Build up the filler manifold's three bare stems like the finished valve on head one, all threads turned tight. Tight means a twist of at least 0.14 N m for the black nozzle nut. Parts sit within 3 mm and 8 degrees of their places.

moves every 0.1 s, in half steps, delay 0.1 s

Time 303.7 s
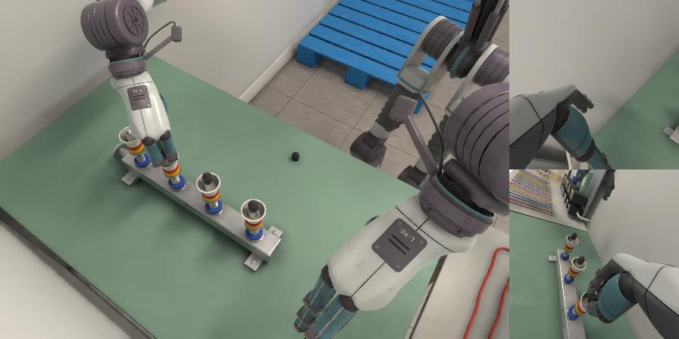C556 R451651363499600502528502404008t521541653i533571654m509566653e464572494 L528618284500600501575499566119t521513652i530370654m506370654e648618295

R504498501498552499500e500454508
R504498501498552501500
R504498499499552502500
R504496499500552500500
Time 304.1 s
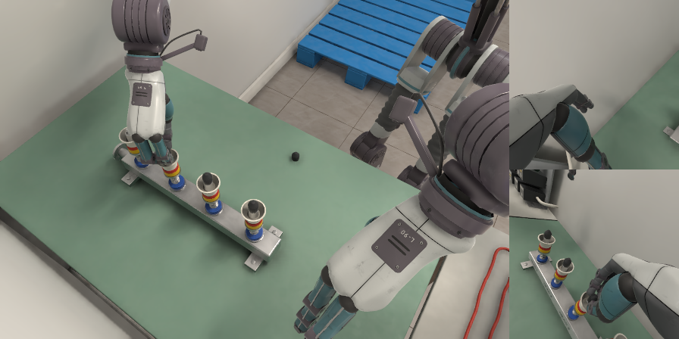C556 R450651363500600501483501401008t521541653i533571654m509567653e464562496 L528618284500600501575499566119t521513652i530370654m506370654e648618295

R504498499500554500500e500500494
R502498499499560502500
R502496499498570501500
R502496499498578501500e497512460
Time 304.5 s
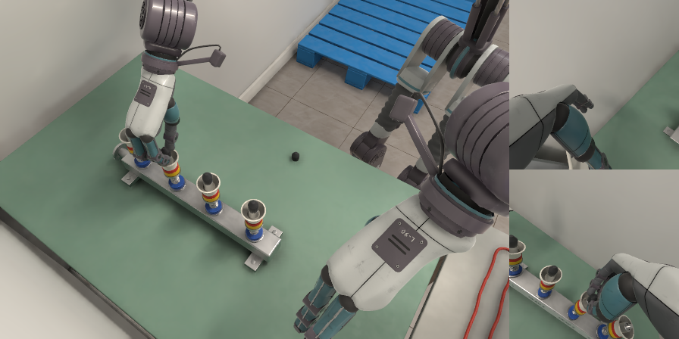C556 R451651363500600501445501416008t521541653i533572654m509567654e464562495 L527617284500600501575499566119t521513652i530370654m506370654e648617295

R503498497499588502500
R501498496502600501500i498490497e496508413
R501498496500606500500
R501498496501606502500e504514393
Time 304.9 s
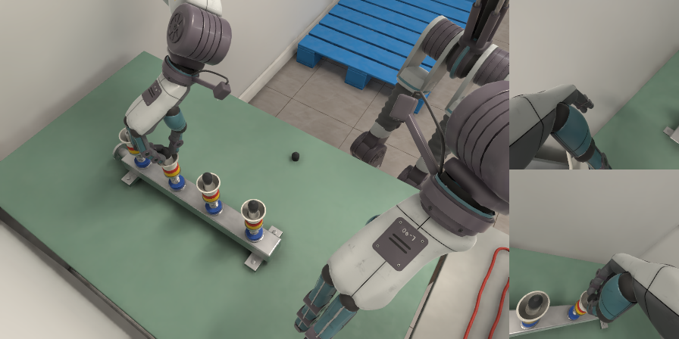C556 R451652364502600500406501466008t521542653i533572654m509567653e463565484 L528617284500600501575499566119t521513652i530370654m506370654e648617296

R501496496501606502500
R501498498504606501500t503515495i499492497m499495498e514522394
R501498498502608501500t501506498i499497499m500498499e517518399
R501498498502604501500t501500500i500501500m500501500e520518410
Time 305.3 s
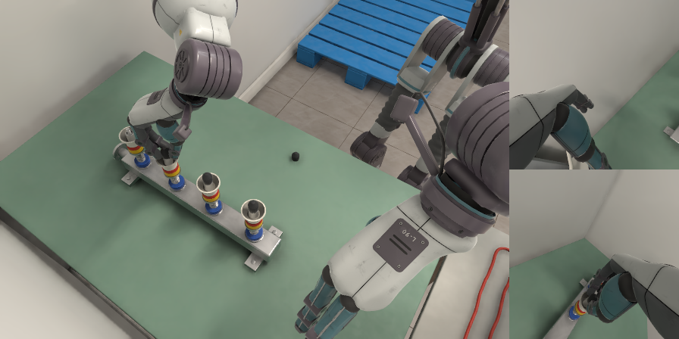C556 R451652364501600499406501534008t521541653i533572654m509567654e465570463 L528617284500600501575499566119t521513652i530370654m506370654e648617295

R501498498504570501500t500499500
R498498499504526499500i500501500m500501500
R498500499502470501500t500499500i500501500
R498498499500424500500t501498500i500502500m500502500e485468552
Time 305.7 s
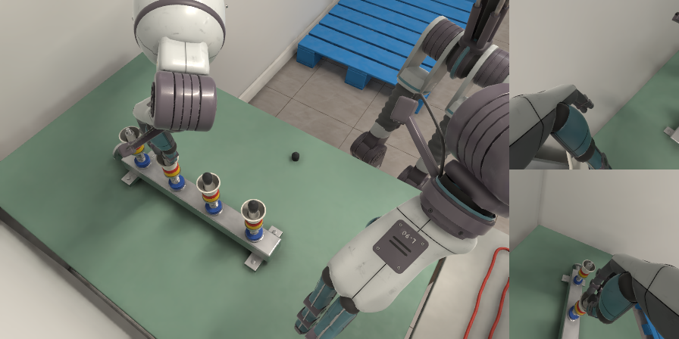C556 R451651363501600500441500581012t520539653i534573655m509569654e468573451 L528618283500600501575499566119t521513652i530370654m506370654e648617295

R498498499500400500500t501495500i500506500m500508500
R498498499500396500500t501496500m500512500e484466589
R498500499498396499500t500499500m500511500
R498500499498394499500i500501500m500504500e490476605
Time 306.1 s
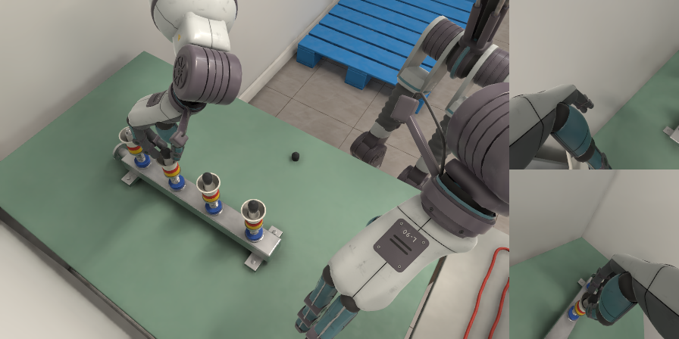C556 R451651363501600501407500537019t521536653i534577655m509574654e465566465 L528617284500600501575499566119t521513652i530370654m506370654e648618295

R499502502498394499500
R500498500496396499500t500501500e499486602
R499496502496406499500m500499501
R499498502496416499500
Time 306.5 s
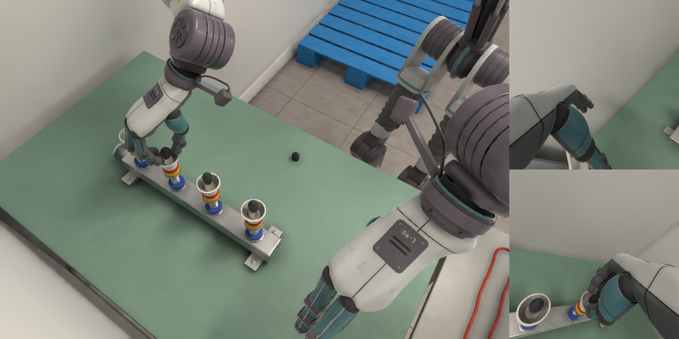C556 R451652363500600502412501452023t521536653i534579655m509580654e463562485 L528617284500600501575499566119t521513652i530370654m506370654e648618295

R499504502499424498500e504488545
R498500499499434498500
R499496498499444498500
R499500498499450496500
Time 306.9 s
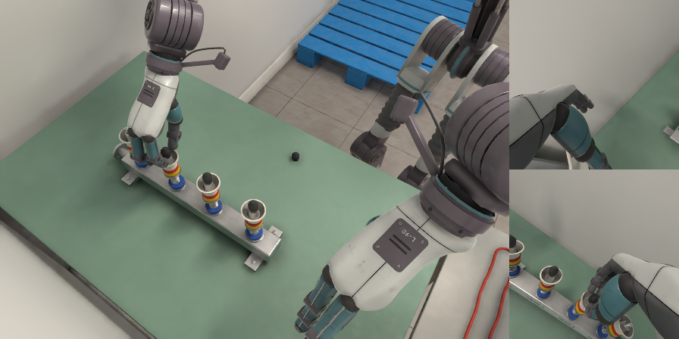C556 R451651363499600502453501412023t521536653i534579655m509580655e464559495 L528617284500600501575499566119t521513652i530370654m506370654e648618295

R498498499499450496500
R498500499499450498500
R499500498499452498500
R499500498499452498500e499552498
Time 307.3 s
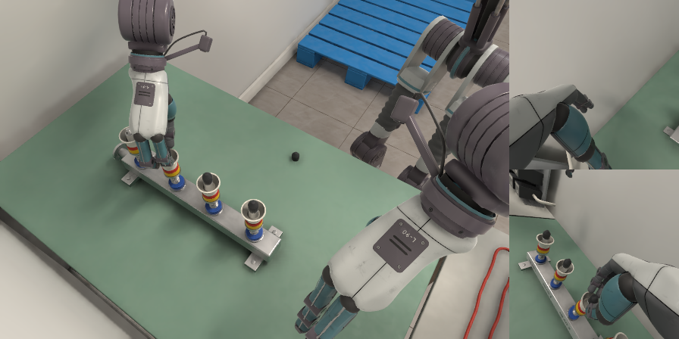C556 R451651363499600501489501401023t521536653i534579655m509580655e464559495 L528617284500600501575499566119t521513652i530370654m506370654e648617295

R499500498501450498500e501574498
R500502500501442498500e502588486
R500500500501432498500e505592468
R500502500501424498500t500502500i500498500m500498500e507588448
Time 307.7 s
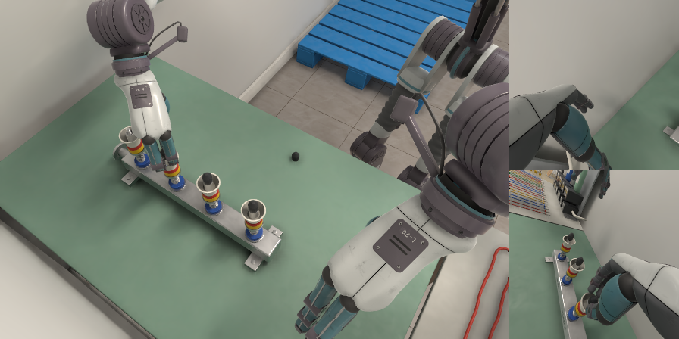C556 R451651363499600500522501402023t521536653i534579655m509579655e464573494 L528618284500600501575499566119t521513652i530370654m506370654e648618295

R501504498502414501500t500506500i500495500m500494500
R501504496502410501500
R501498496502438499500t500501500i500495500m500494500
R503500497502476499500t500500499i500495500m500494499
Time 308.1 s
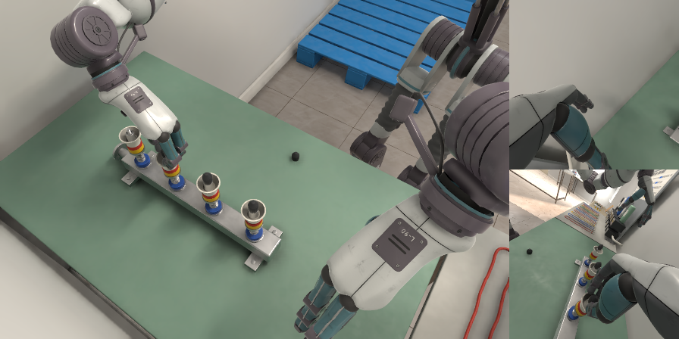C556 R451651363499600499578500438016t522539654i534575655m509575655e465586480 L528617284500600501575499566119t521513652i530370654m506370654e648618295

Ri500495500m500494500
Ri500495500m500495500
Ri500494500m500495500
Ri500496500m500499500
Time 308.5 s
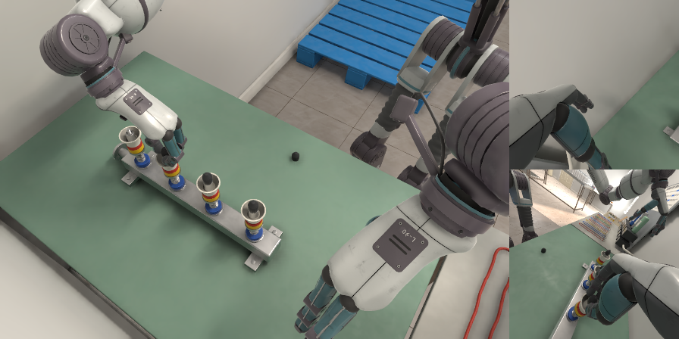C556 R451651362500600499585500447012t522537653i534570655m509568655e466586476 L528617284500600501575499566119t521513652i530370654m506370654e648618295

Rt500509498i499498498m500497498
Rt501516496i498496497m500495497
R498500501500520500500
R498500501500560500500i499494498e498490564
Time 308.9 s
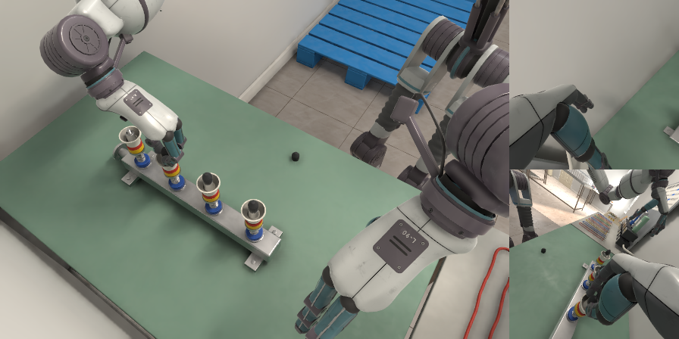C556 R451651362500600500584500446010t522538653i534569654m509567654e466586476 L528618284500600501575499566119t521513652i530370654m506370654e648618295

R498498501500586500500e496462586
R499496502498584501500i499492498m499494498e494434577
R499498502498576501500t502515496i498491497m499493497e495424561
R499498502498570499500t502518495m499491496
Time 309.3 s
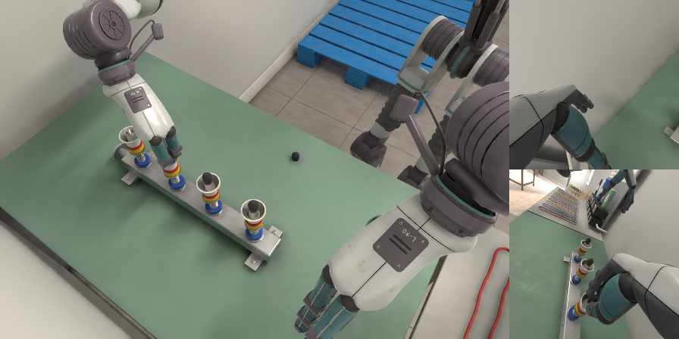C556 R451651362499600501547501412009t521539653i534569655m509567655e465579489 L528617284500600501575499566119t521513652i530370654m506370654e648617296

R499498502498562499500t503518495i497491497e501454534
R499498502498556501500
R499498502499554502500e500458513
R499500502500552500500e499464504
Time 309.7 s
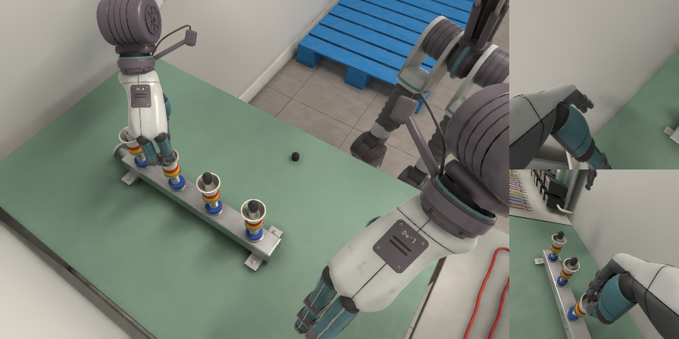C556 R451651362500600501506501400008t520539653i534569655m509567655e464568497 L528617284500600501575499566119t521513652i530370654m506370654e648617296

R499500502500554500500
R499498502499556502500
R499498502499556502500
R499498502500560500500e498506485
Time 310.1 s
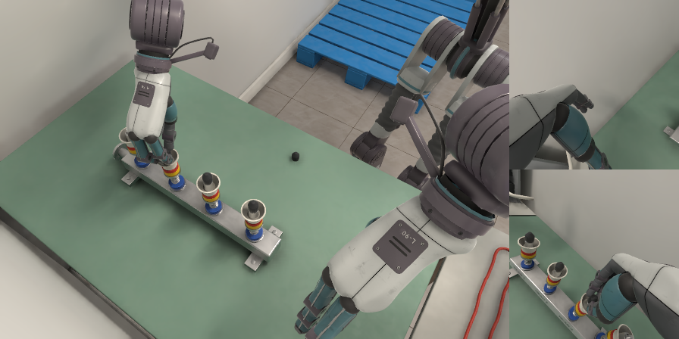C556 R451651363500600500462500408008t520540653i534569655m509567655e464564497 L528618284500600501575499566119t521513652i530370654m506370654e648618295

R499498502502570501500
R499498502501580502500
R499498502501592502500t506517495i498490496m499490495e496510434
R499498502502602501500
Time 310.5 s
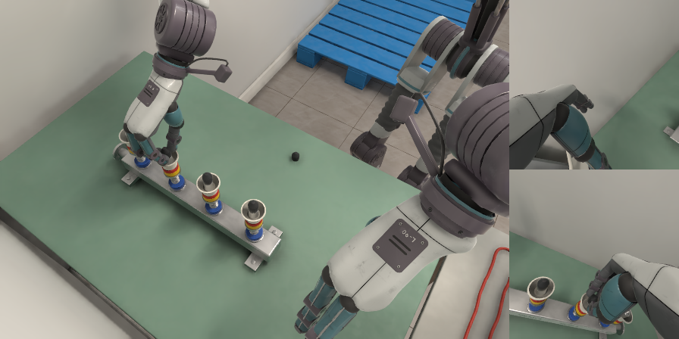C556 R451651363501600500422501438008t519540653i534569655m509568655e464567492 L528617284500600501575499566119t521513652i530370654m506370654e648618295

R499498502502608501500e501512396
R499498502504610501500
R499498502504612501500t509517495e510522386
R502500501504612499500e516522390
